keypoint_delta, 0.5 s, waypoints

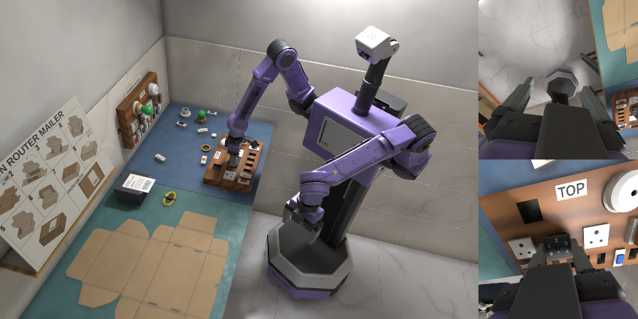R 58 1089 1129, 0 100 0, 24 0 97, 49. L 256 889 625, 0 100 0, -69 0 72, 94. Base. Camera 1162, 5 69 72, 100 -7 0

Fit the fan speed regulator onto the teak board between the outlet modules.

R501504501501500509496500490 L500500500 B500500500
